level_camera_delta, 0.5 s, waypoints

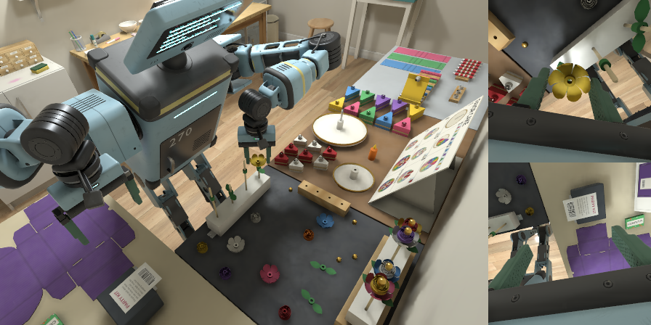R -297 455 346, 0 100 0, -65 0 -76, 110. L -1 644 695, 0 100 1, -100 0 4, 54. Base. Camera 819, -5 68 73, 100 7 0

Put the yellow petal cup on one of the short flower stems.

R500500500 L501503517499500500499 B500500500
